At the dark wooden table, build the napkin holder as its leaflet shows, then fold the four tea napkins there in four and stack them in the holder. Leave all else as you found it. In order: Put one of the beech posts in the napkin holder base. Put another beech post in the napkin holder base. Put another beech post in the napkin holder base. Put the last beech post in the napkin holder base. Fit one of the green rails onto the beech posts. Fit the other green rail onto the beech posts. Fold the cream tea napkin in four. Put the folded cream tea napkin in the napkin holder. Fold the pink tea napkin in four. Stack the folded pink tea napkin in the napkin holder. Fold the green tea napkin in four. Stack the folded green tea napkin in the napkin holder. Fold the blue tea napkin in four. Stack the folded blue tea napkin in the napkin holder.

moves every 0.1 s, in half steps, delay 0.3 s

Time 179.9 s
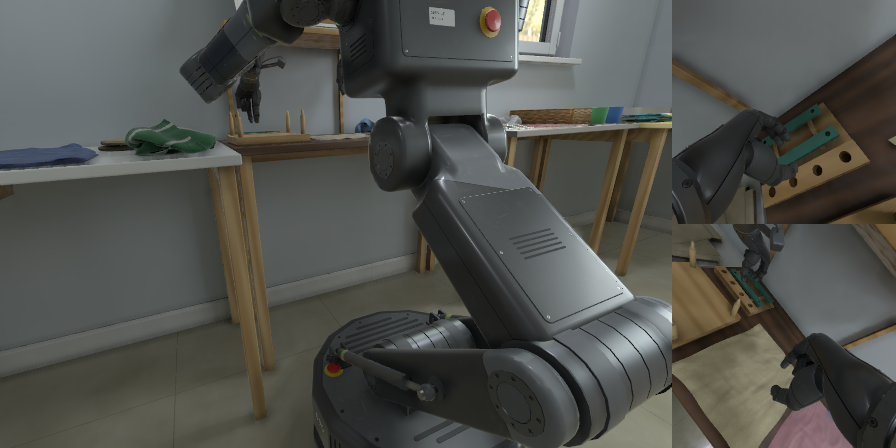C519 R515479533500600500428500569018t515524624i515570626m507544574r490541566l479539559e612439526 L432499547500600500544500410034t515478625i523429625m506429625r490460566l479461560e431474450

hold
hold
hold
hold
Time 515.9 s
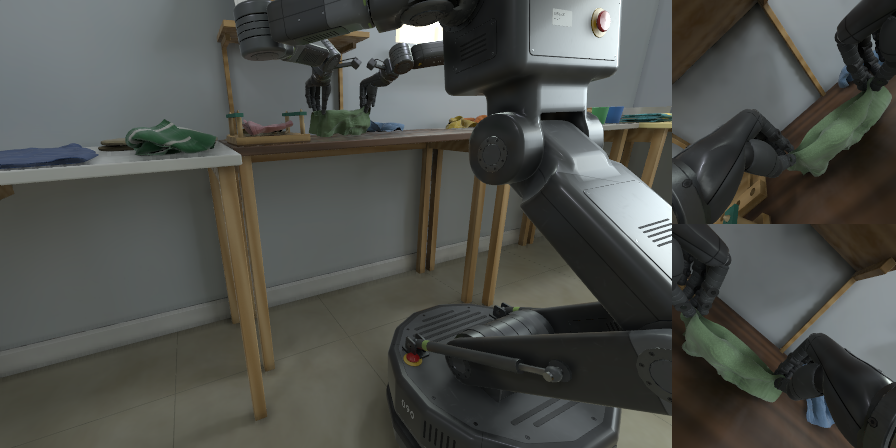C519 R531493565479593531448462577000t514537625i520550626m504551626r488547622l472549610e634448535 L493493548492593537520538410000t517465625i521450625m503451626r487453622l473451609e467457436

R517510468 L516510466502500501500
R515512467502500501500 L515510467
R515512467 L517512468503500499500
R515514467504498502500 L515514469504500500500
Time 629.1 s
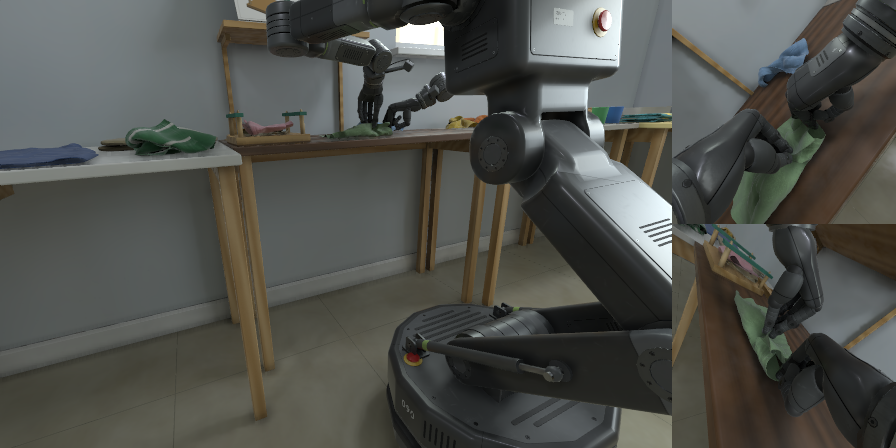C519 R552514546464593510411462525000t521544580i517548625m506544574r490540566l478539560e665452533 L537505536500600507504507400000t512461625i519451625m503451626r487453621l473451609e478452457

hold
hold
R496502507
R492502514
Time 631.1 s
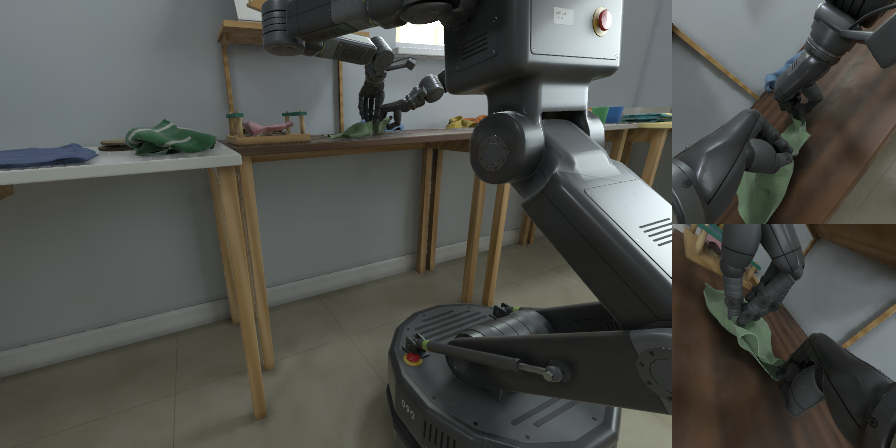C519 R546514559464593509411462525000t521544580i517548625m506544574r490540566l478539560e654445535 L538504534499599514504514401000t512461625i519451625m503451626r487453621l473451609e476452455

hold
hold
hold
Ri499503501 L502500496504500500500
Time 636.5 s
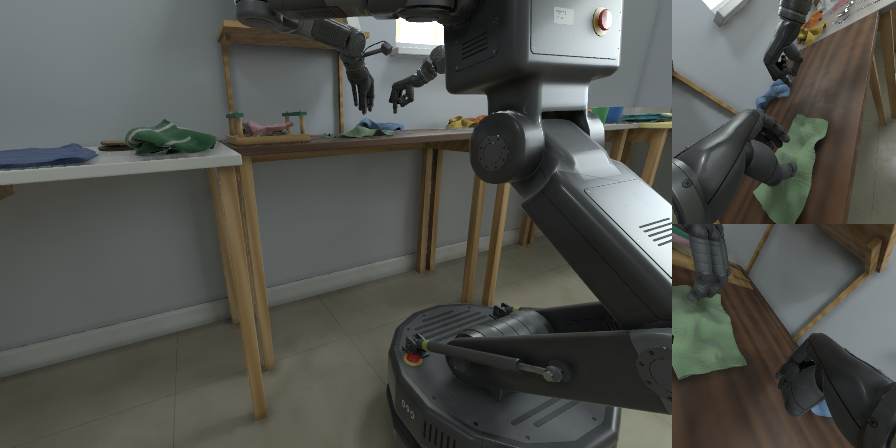C519 R562495568477596513416473547000t521544580i517547624m506544574r490540566l478539560e661421529 L529494528504599516462516409031t515476624i521430625m504430625r487429621l472428609e467441438

R525480509497508494500e517494493 L473488504494528503500
R519482506497506496500e515502497 L478490502494524503500
R514488503499506497500e507504499 L486492501495518502500
R508492502e504504500 L493494501
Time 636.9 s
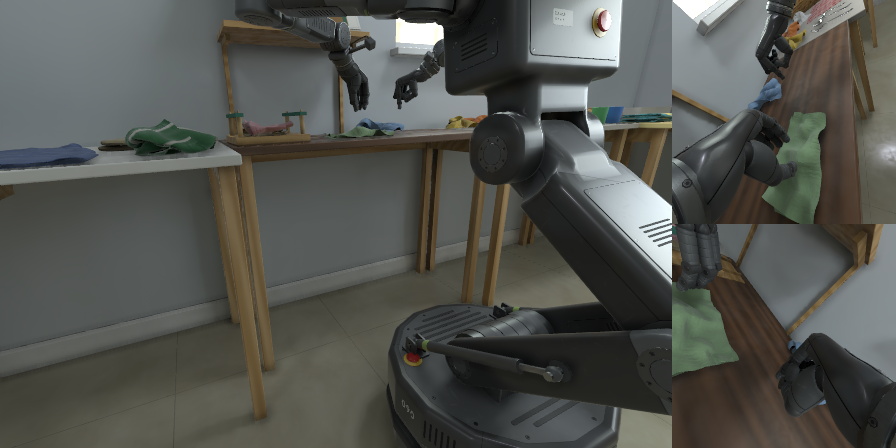C519 R566491570480597513419477553000t521544580i517547624m506544574r490540566l478539560e663418528 L523492529505599510446511416031t515476624i521430625m504430625r487429621l472428609e467440438

hold
L499498497500502500500
hold
hold
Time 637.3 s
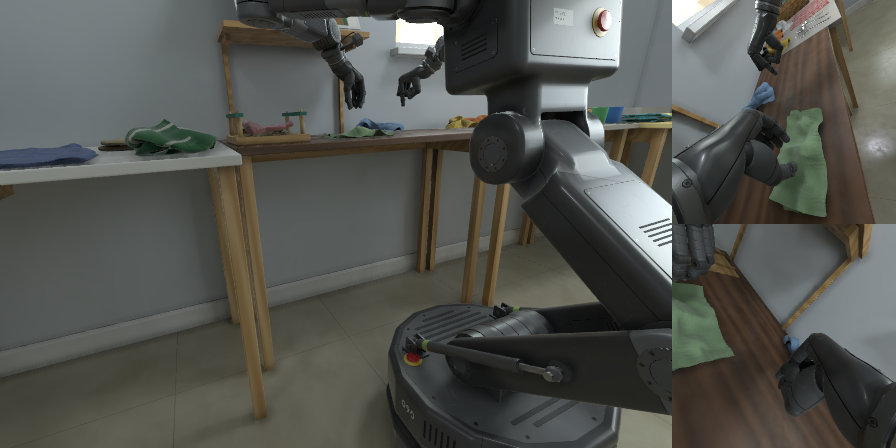C519 R569489571483598512420479557000t521544580i517547624m506544574r490540566l478539560e666418527 L520490530505600506436507424031t515476624i521430625m504430625r487429621l472428609e468441439

hold
Lt505498500i500496501m500499500
Lt528487498i501476500m500488503r500495502l500499500
Lt547466486i503454492m500457502r499478502l497491500
Lt545448469i504444480m500440492r497448493l493478496
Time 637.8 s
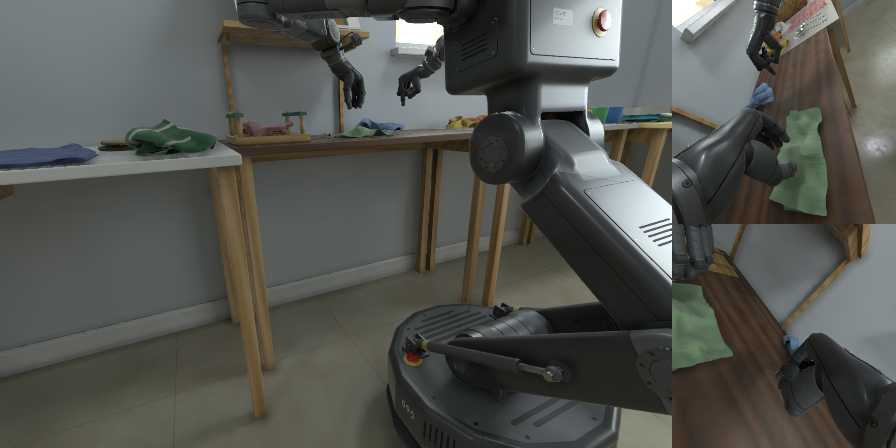C519 R569489571483598512420479557000t521544580i517547624m506544574r490540566l478539560e666418527 L519490529505600506435507424031t515476624i521430625m504430625r487429621l472428609e468442439

Lt519440457i504454474m501440478r496438478l490462485
Lt494452463i503476481m501460476r497457479l492463479
Lt487473479i501490490l496478485
Lt492492495i499500501m500495495
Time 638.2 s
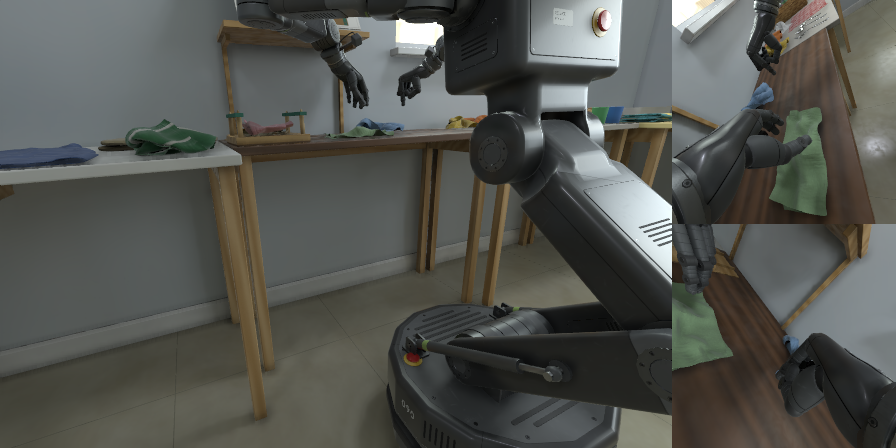C519 R569489571483598512420479557000t521544580i517547624m506544574r490540566l478539560e666418527 L519490529505600506435507424044t563445611i524384618m504388628r486402623l469417609e468442439

Lt498506505i493522518m499522515r500508506l500500501
Lt494521512i491555529m499569519r502543518l501520512
Lt483535511i493579521m501597486r505586500l510561508
Lt471543501i497564507m503577457r506584461l515575479
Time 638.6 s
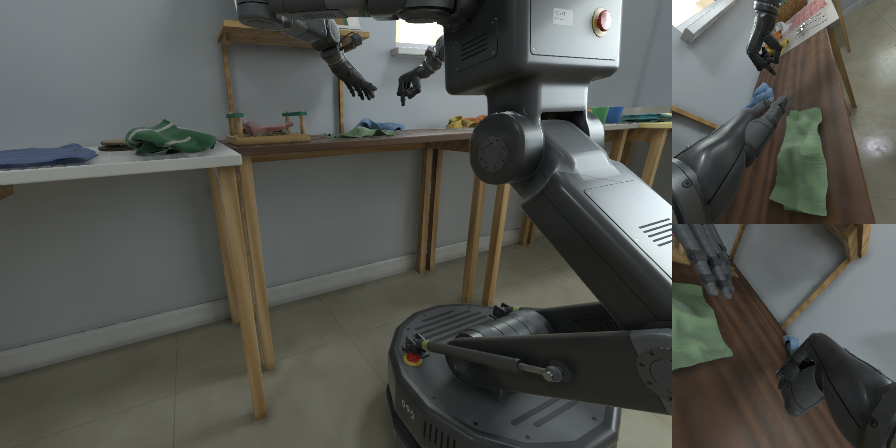C519 R569489571483598512420479557000t521544580i517547624m506544574r490540566l478539560e666418527 L519490529505600506435507424030t559398575i526359599m504349605r483360603l461382590e468442439

Lt472535494i500535498m502535457r505549447l512552457
Lt481523493m501507480r502513464l508517464
Li500503499m500502493l503501485
Lt497502498i500503499m500500495l501500496
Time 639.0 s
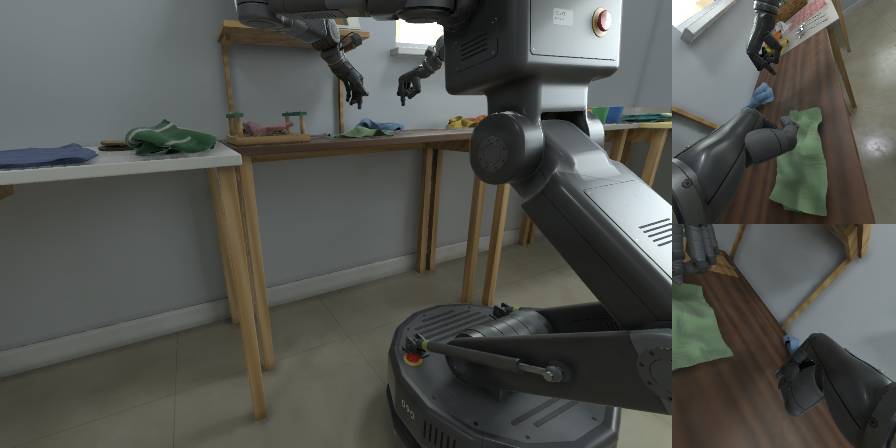C519 R569489571483598512420479557000t521544580i517547624m506544574r490540566l478539560e666418527 L519490529505600506435507424000t541432588i516436628m505449598r488447602l470444597e468442439

Rt500500502i500504501m500500501 Lt498502499i501505498r500500499
Rt499498518i499518504m500501511r500499505l500500501 Ll500500499
Rt496481538i499537504m499509531r499502526l501497514
Rt495458540i503550500m498538546r498529551l499510538 Li500501500
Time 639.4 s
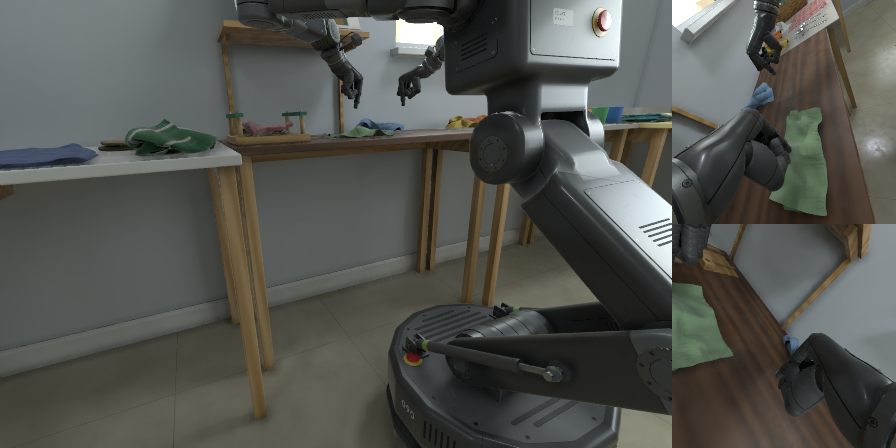C519 R569489571483598512420479557000t521544580i517547624m506544574r490540566l478539560e666418527 L519490529505600506435507424000t522454581i517448626m506457576r490460567l478461561e468442439

Rt495449523i504537498m498559536r498557548l495543546
Ri504525495m499551516r499557526l494565525
Rt499483498m500524501r499539504l496549504
Rt500493498m500509499r500518498l499525493
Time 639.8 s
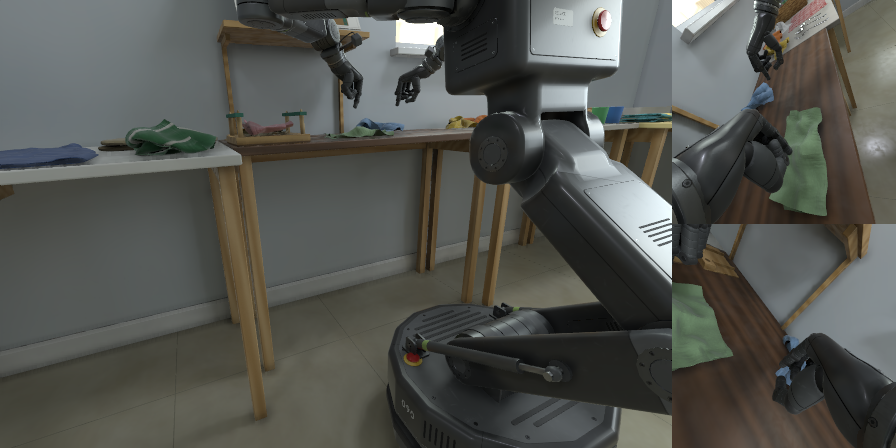C519 R569489571483598512420479557027t518526618i517581629m505555609r489543597l478536579e666418527 L519490529505600506435507424000t521456580i517452624m506456574r490460566l478461560e468442439

Rt500497499m500503500l500509496
Rt500504501i500498501m500497501r500502499l500497502
R496500491498500499500t500510501i500489501m500490500r500494499l500489505e496504503 L497498501
R487500482t500515501i500484501m500488500r500488500l500494503e493516508 L491500500500498500500
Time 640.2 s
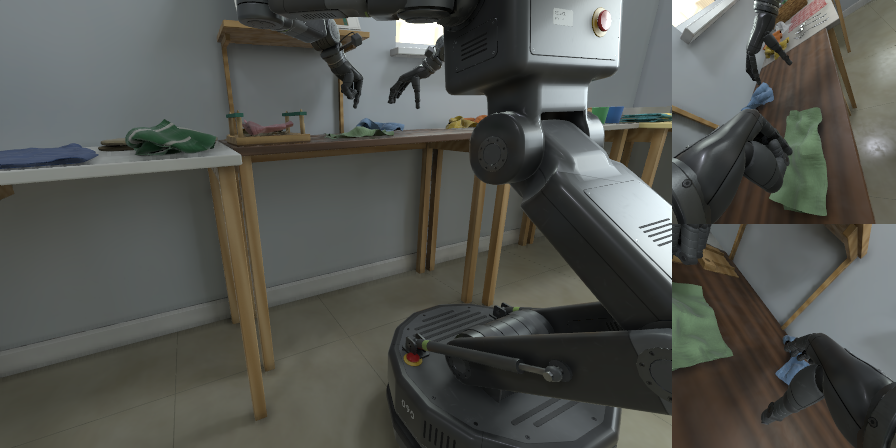C519 R569489571483598512420479557096t515489623i521605624m504604625r487604623l472599605e666418527 L519490529505600506435507424000t521456580i517452624m506456574r490460566l478461560e468442439

R473502470497502496500t500512500m500488500r500488500l500494502e488528514 L481500501500496500500
R461504458496502495500t500511500i500490500m500488500r500488500l500492502e477530517 L474502502503494499500
R454506450497504494500t500512500i500488500m500488500r500488500l500486502 L470502502503494499500
R454506447497504494500t500513500i500488500m500488500r500488500l500485501 L468504501503494499500
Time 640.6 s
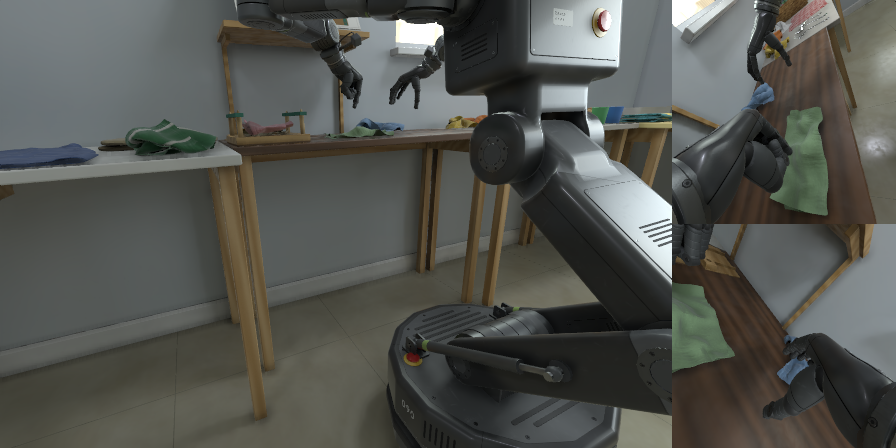C519 R568489570484598512420480557081t515499625i521594626m504596625r488600622l472594607e666419527 L519491530505600506435507424000t521456580i517452624m506456574r490460566l478461560e468442439

R455504448497504494500t500511500i500489500m500488500r500488500l500489500 L468504501501494498500
R454504450494502494500t500508500i500495500m500495500r500488500l501496500 L468504501501496498500
R454506450494502494500t500502500i500495500m500495500r500495500l501498500 L469504503501496498500
R454506450496504495500t500502500m500497500r500496500 L469504503503494499500
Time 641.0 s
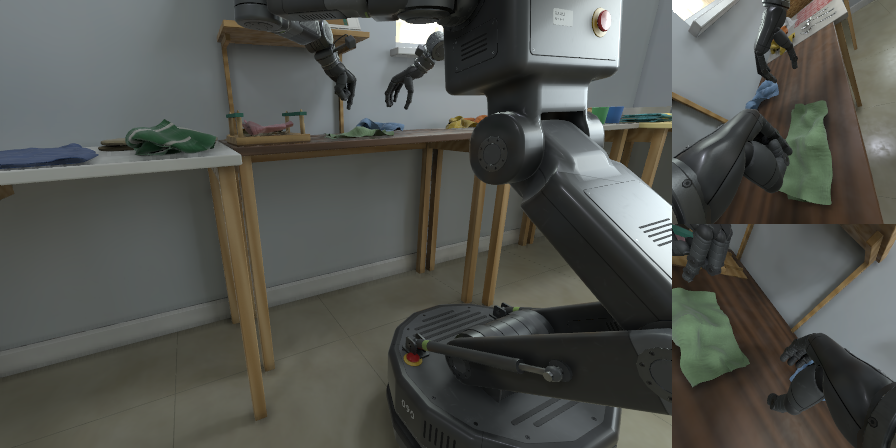C519 R560491562487599510421484559051t515514625i521579625m504581625r488584622l472580609e660422530 L513491530505600507438509422000t521456580i517452624m506456574r490460566l478461560e467443437

R454508450496504495500t500502500m500499500l500499500 L469502503503494499500
R453510452496502495500t500500499m500499500r500499500 L470502502503494499500
R451512457496502495500t500501500 L470504502503494499500e498502492
R449514461497502496500r500499500 L471510503503494499500e498502492
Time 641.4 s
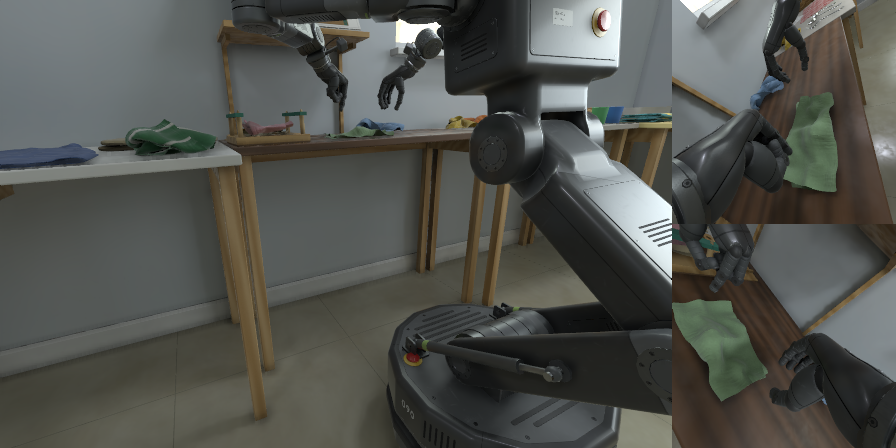C519 R552492553491599507422489561037t515520625i521572625m504573625r488574622l473575609e651421531 L507493531506600508441510420000t521456580i517452624m506456574r490460566l478461560e466445435

R446516461497502496500 L474514502503494499500
R448518462 L478518502
R448518462496502498500 L483522502501496498500
R449518463496502498500e433508489 L486524501
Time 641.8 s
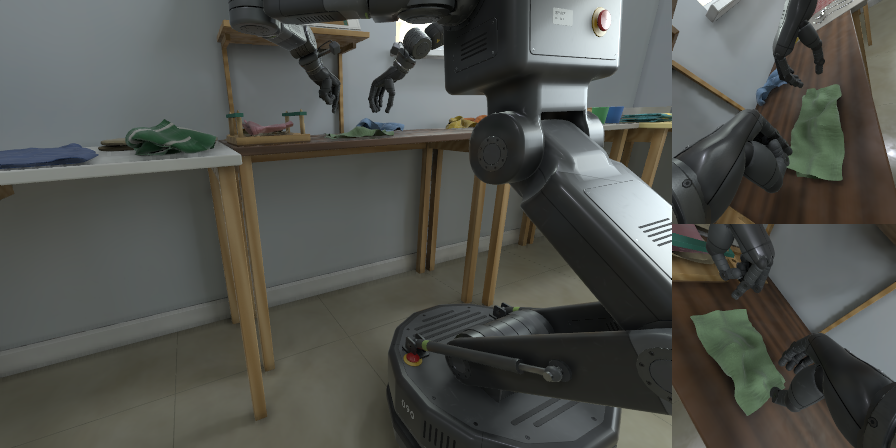C519 R542494544495600504422493563035t515521624i521571625m504572625r488572622l473574609e639421531 L501494532506599510444512418000t521456580i517452624m506456574r490460566l478461560e465445433

R449518463497502496500 L487528502503496499500
R448518462497502496500 L487526502
R447518464 L488528500503496499500
R448516465496502498500r500501500 L487526502503496499500
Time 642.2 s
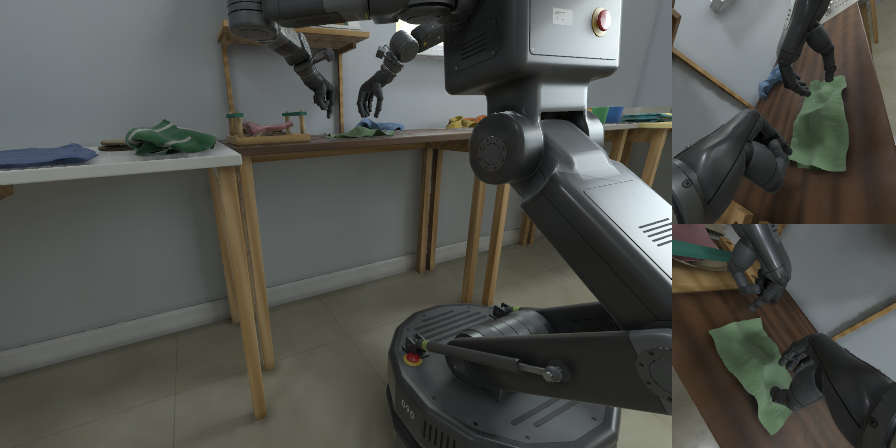C519 R532498537497600502423496564035t515522625i521571625m504572625r488571622l473574609e627423530 L497499532507599511447513416000t521456580i517452624m506456574r490460566l478461560e465448432

R457514470 L490524501
R464510474 L493518501
R479506484501500498500 L498508499500498500500
L501502498
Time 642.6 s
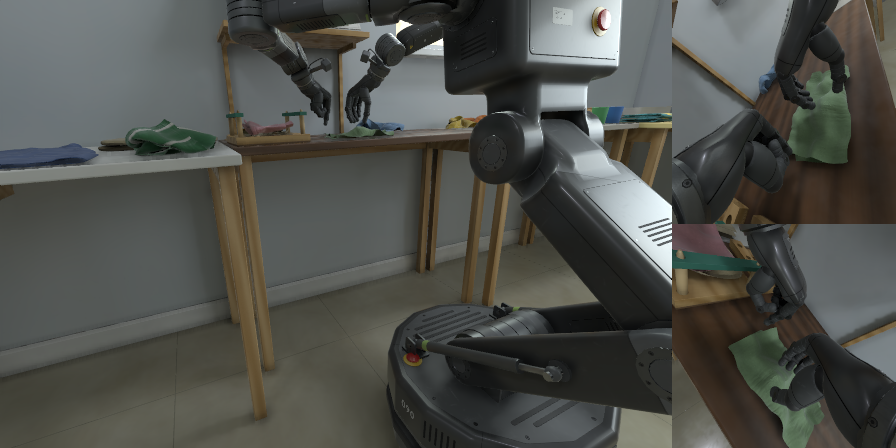C519 R522502530499600501424499565035t515522625i521571625m504572625r488572622l473574609e615426526 L494504533508599513449515415000t521456580i517452624m506456574r490460566l478461560e465451431

R501498498500500500500
hold
hold
hold
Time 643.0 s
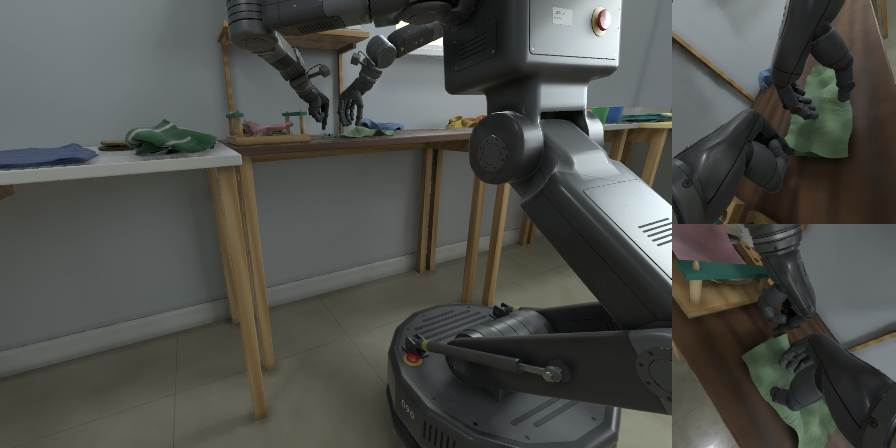C519 R516504527501600500424500565035t515522625i521571625m504572625r488572622l473574609e609427524 L493507533508599513450515415000t521456580i517452624m506456574r490460566l478461560e465452431

hold
R504498500 L504496500
hold
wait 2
R503496499 L503502499
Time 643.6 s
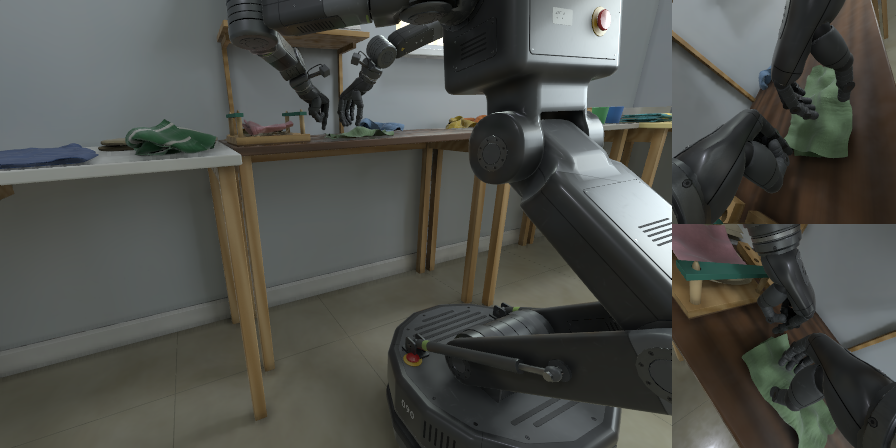C519 R517504527500600500424500565035t515522625i521571625m504572625r488572622l473574609e609427524 L493507533508599513450515415000t521456580i517452624m506456574r490460566l478461560e465452431

L503506499
L503512499503500499500
L504514500
L507516499
L511514501
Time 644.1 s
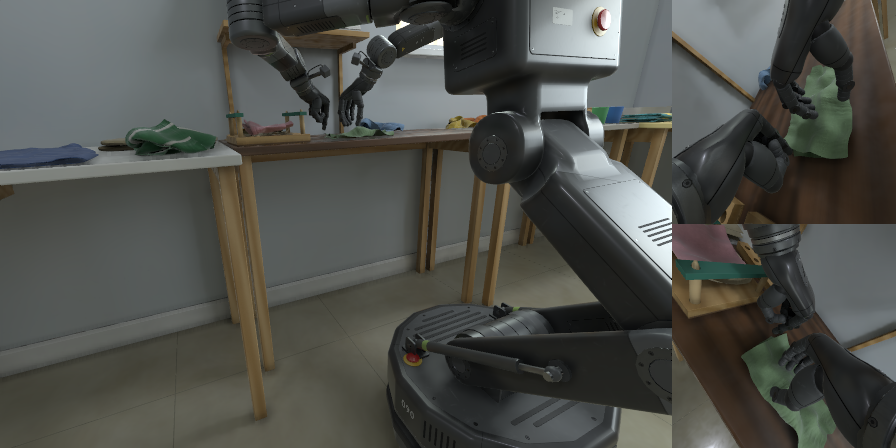C519 R517504527500600500424500565035t515522625i521571625m504572625r488572622l473574609e609427524 L493508533508599513450515415000t521456580i517452624m506456574r490460566l478461560e465452431

L512510502
L511504504
L508500502
hold
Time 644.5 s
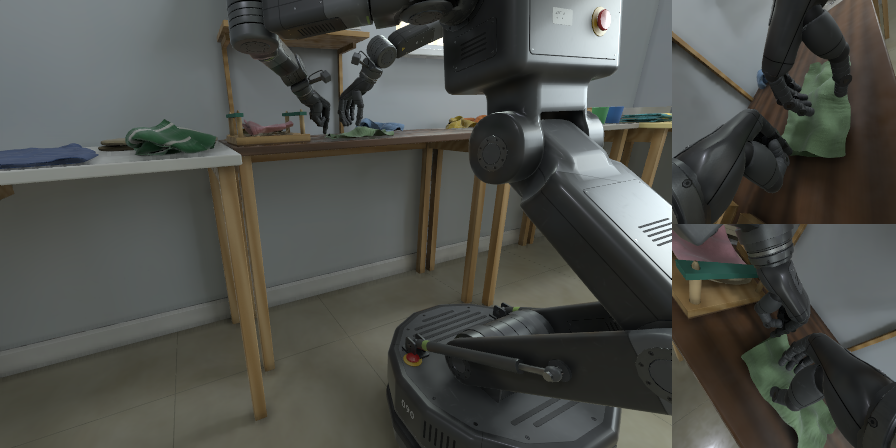C519 R517504527500600500424500565035t515522625i521571625m504572625r488572622l473574609e609427524 L494511533508599514450516415000t521456580i517452624m506456574r490460566l478461560e465454432

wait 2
L501500498
L503502499
L503502499
L503502499
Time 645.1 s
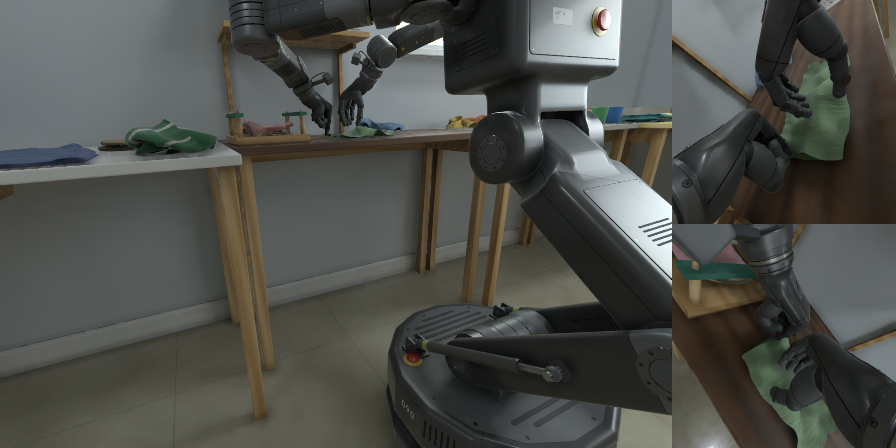C519 R517504527500600500424500565035t515522625i521571625m504572625r488572622l473574609e609427524 L495512534508599514450516415000t521456580i517452624m506456574r490460566l478461560e465455432

L503502499
L503504499
L503502499
L501502498
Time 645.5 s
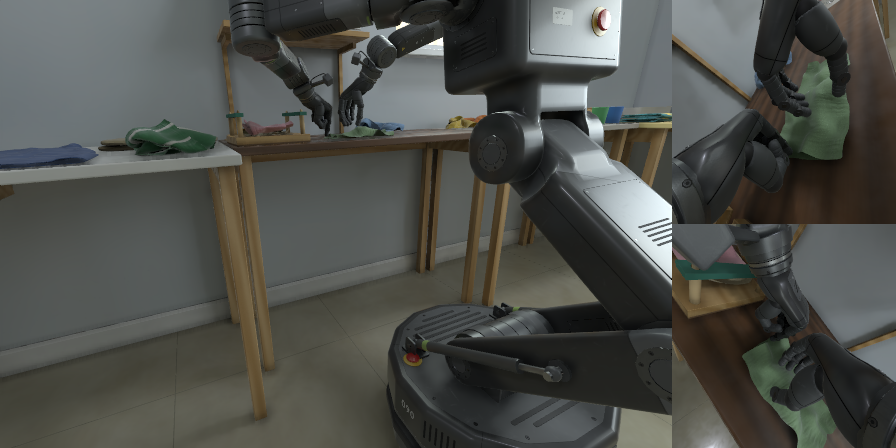C519 R517504527500600500424500565035t515522625i521571625m504572625r488572622l473574609e609427524 L495512534508599514450516415000t521456580i517452624m506456574r490460566l478461560e465455432

L501502498
L503502499
hold
hold
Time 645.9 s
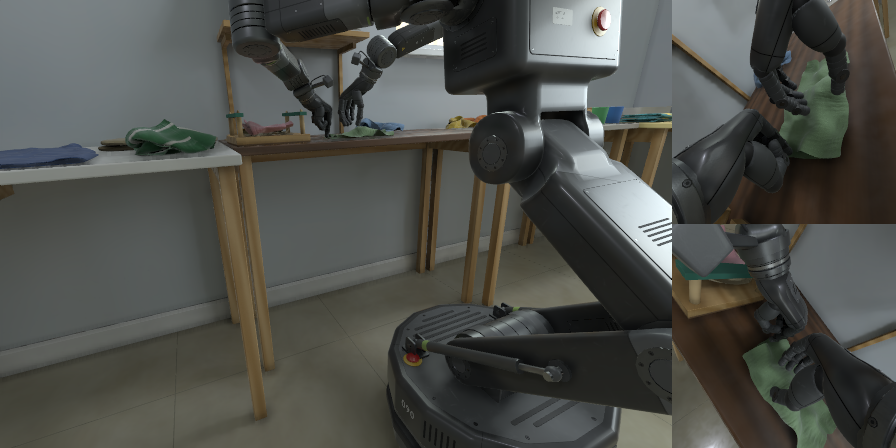C519 R517504527500600500424500565035t515522625i521571625m504572625r488572622l473574609e609427524 L495514534508599514450516415000t521456580i517452624m506456574r490460566l478461560e465455433

L502502496
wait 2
R501502498
R501508498
R501516498
R501520498 L503502499
R499524497
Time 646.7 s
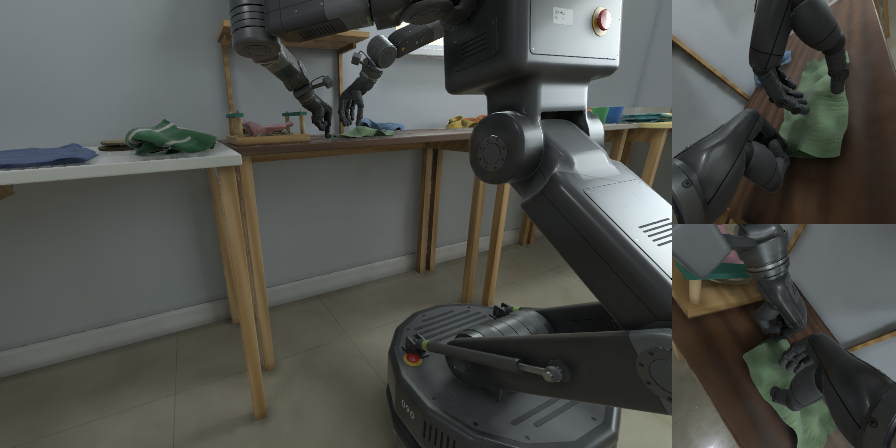C519 R517504527500600500424500565035t515522625i521571625m504572625r488572622l473574609e609427524 L495514534508599514450517415000t521456580i517452624m506456574r490460566l478461560e465456432

R500524496
R500520496
R501514498 Li500500499
Li500501499
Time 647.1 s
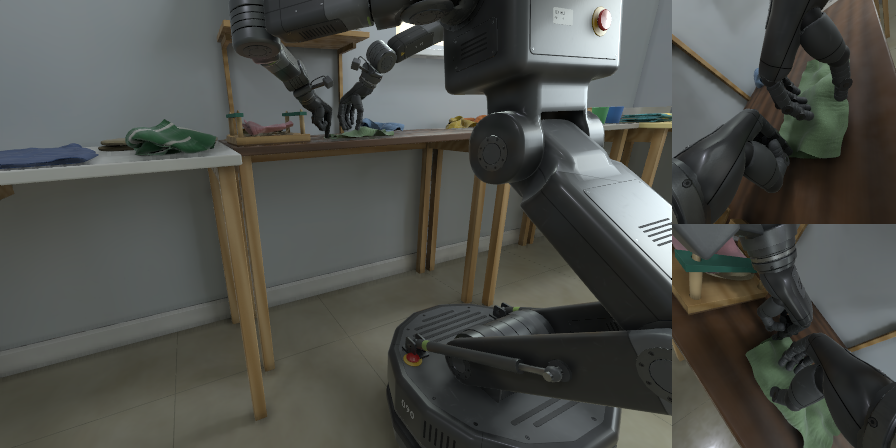C519 R516508527500600500424500565035t515522625i521571625m504572625r488572622l473574609e608430525 L495514534508599514450517415000t521456580i517453624m506456574r490460566l478461560e465456433

hold
L502502496i500502499
Li500504499
Li501505498
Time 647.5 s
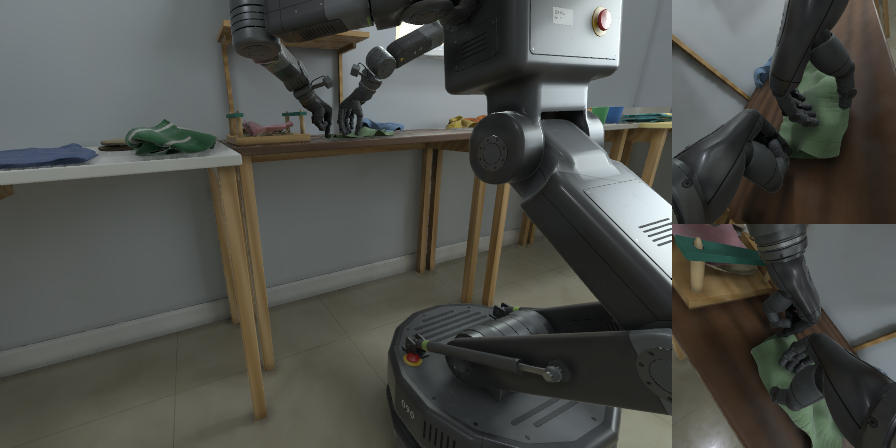C519 R516512526500600500424500565035t515522625i521571625m504572625r488572622l473574609e607432525 L495514534508599514450517415000t521456580i517453624m506456574r490460566l478461560e465456433

Li501506498
Rt500505500i500495500m500495500r500495500l500496500 Li501505498
Li501504498
Rt500505500i500494500m500495500r500495500l500495500
Rt500505500i500494500m500495500r500495500l500495500
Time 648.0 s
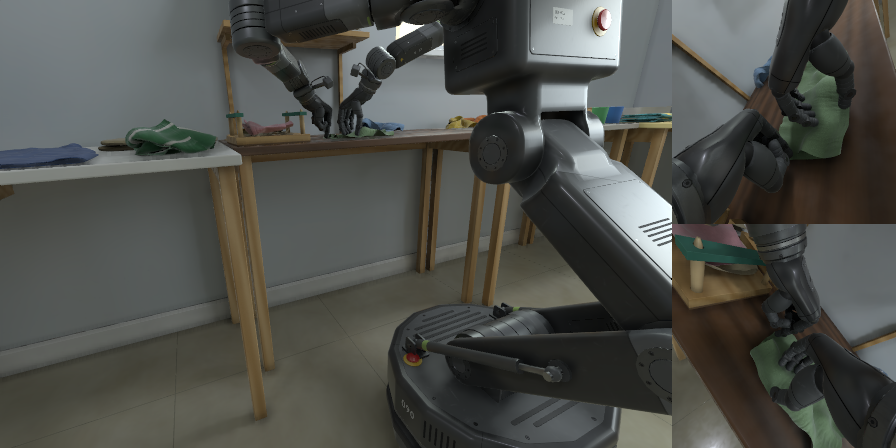C519 R516512526500600500424500565035t515522625i521571625m504572625r488572622l473574609e607432525 L495514534508599514450517415000t521456580i518458622m506456574r490460566l478461560e465456432

Rt500505500i500494500m500495500r500495500l500495500
Rt500505500i500494500m500495500r500495500l500495500
Rt500505500i500494500m500495500r500495500l500494500
Rt500505500i500494500m500495500r500495500l500494500
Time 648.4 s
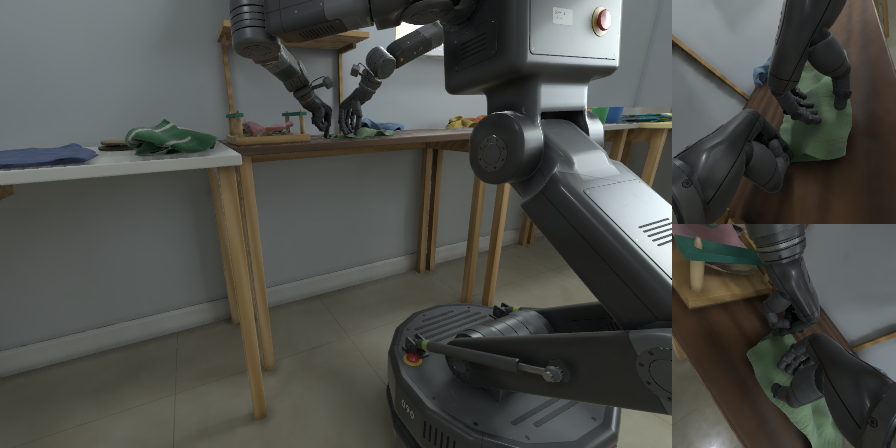C519 R516511526500600500424500565022t515528625i521564626m504566625r488566622l472568609e607432525 L495514534508599514450516415000t521456580i519462620m506456574r490460566l478461560e465456432

Rt500505500i500494500m500495500r500495500l500494500 Li499500500
Rt500505500i500494500m500495500r500495500l500494500
Rt500505500i500493499m500495500r500494500l500494500
Rt500505500i500493498m500495500r500494500l500494500
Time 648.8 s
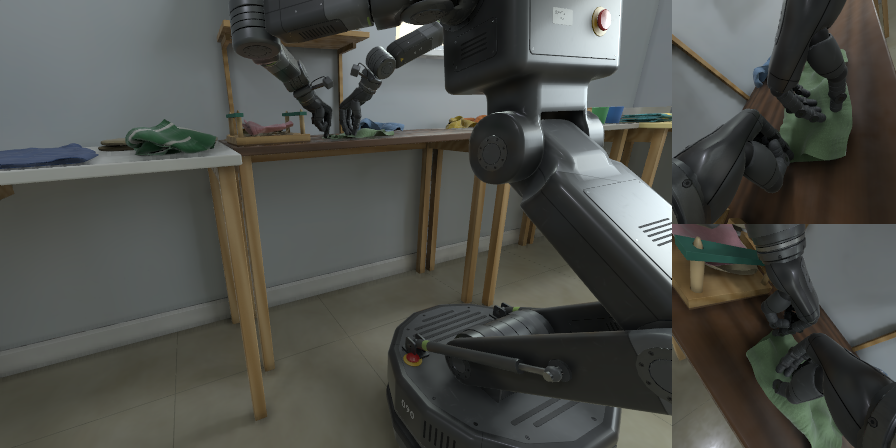C519 R516511526500600500424500565009t515534625i521557626m504559625r488560622l472561609e607432525 L495514534508599514450516415000t521456580i519462620m506456574r490460566l478461560e465456432

Rt500506500m500495500r500494500l501494500
Rt500507500m500494500r500494500l501495500
Rt500507499
Rt500507497m500499499 Li499499501
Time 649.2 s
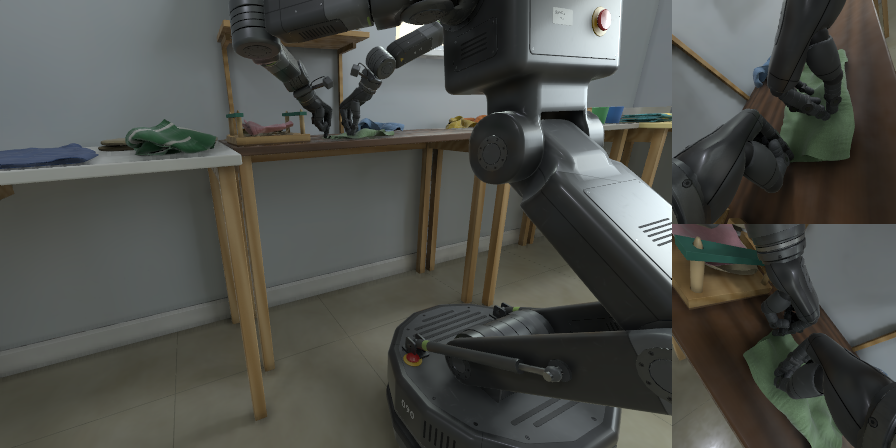C519 R516511526500600500424500565000t515539625i521550626m504553626r488553622l472554610e607432525 L495514534508599514450516415000t521456580i519462620m506456574r490460566l478461560e465456432

Rt501515495i499490497m500496498
Rt502522492i498486495m501494497
Rt503526490i498484493m501492496
hold
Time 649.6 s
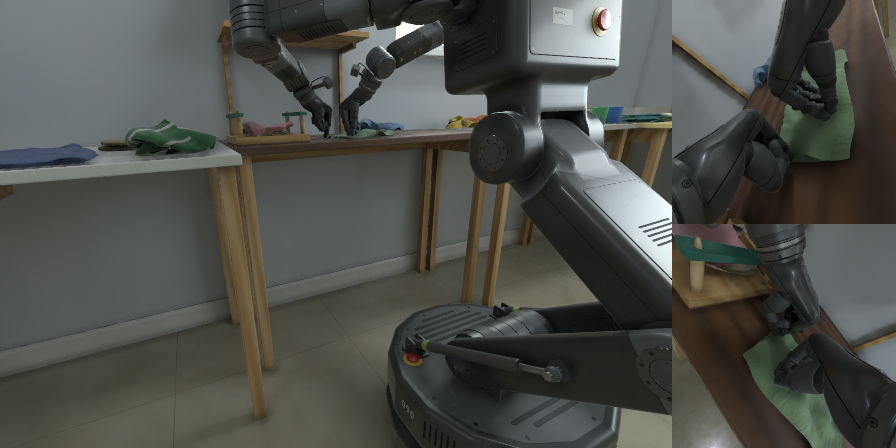C519 R516511526500600500424500565000t515542626i521551626m504549626r488547622l473549610e607432525 L495514534508599514450516415000t521456580i519462620m506456574r490460566l478461560e465456432

Li499498500
Rt504524490 Li499498501
Li499497501
hold
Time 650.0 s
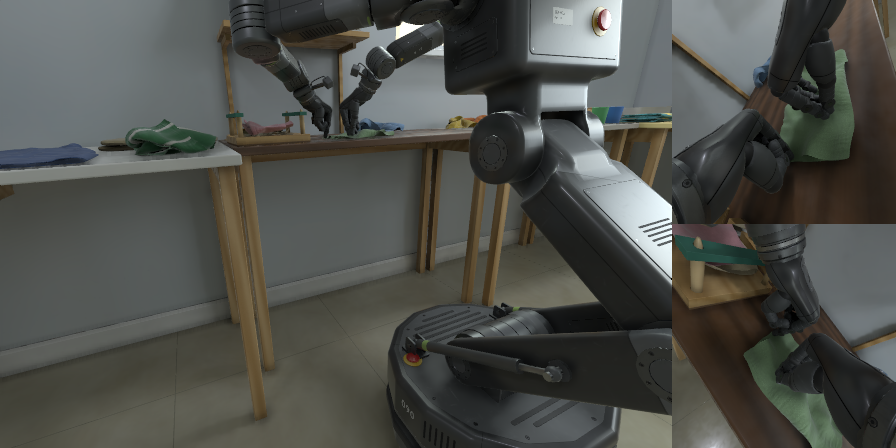C519 R516511526500600500424500565000t513544625i518552626m503548626r488547622l473549610e607432525 L495514534508599514450516415000t521456580i519462620m506456574r490460566l478461560e465456432

Li499496501
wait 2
Li499499501
hold
Li499500500
hold
Li499500500
Li500501500
R502494496
R503488495
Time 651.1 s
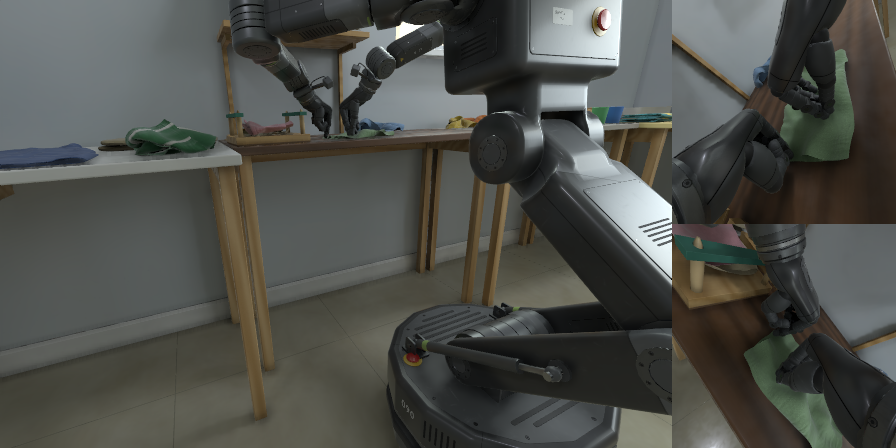C519 R516511526500600500424500565000t513544625i518552626m503548626r488547622l473549610e607432525 L495514534508599514450516415000t521456580i519460620m506456574r490460566l478461560e465456432

R504480493502502501500
R507478492
R507476490504500505500
R508478489506500506500
R508482489506500506500
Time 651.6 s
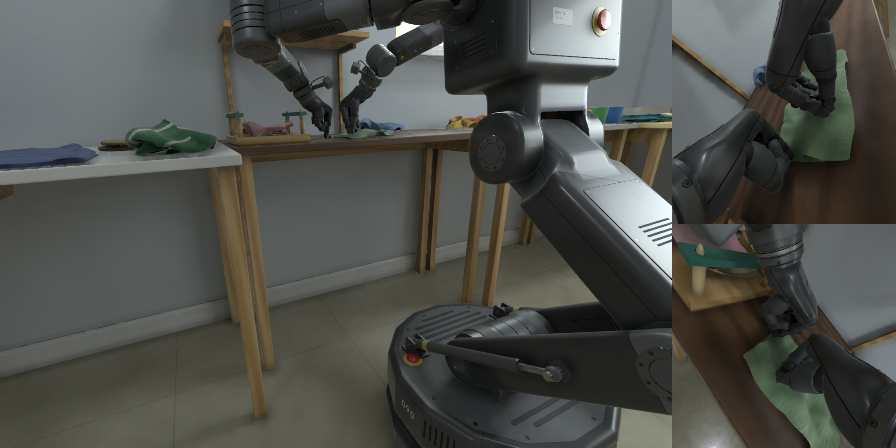C519 R516509526500600500424500565000t513544625i518552626m503548626r488547622l473549610e608431524 L495514534508599514450516415000t521456580i519461620m506456574r490460566l478461560e465456433

R507488492503500504500
R505492496501500503500t502500500i503498500m500503500r500504500l500502500
R503496499t501498499i503499500l500504500 Li499499500
Rt501498499i502499500
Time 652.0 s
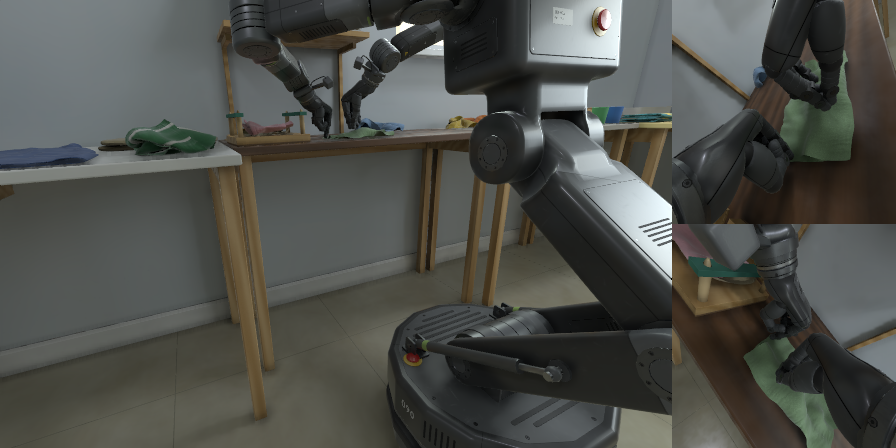C519 R517506524497600503424495565000t513544625i518552626m503548626r488547622l473549610e609428524 L495514534508599514450516415000t521456580i519461620m506456574r490460566l478461560e465456432

Rt500500499
Rt501503499i500498499m500499500
Rt501505499i500497499
Rt501504499
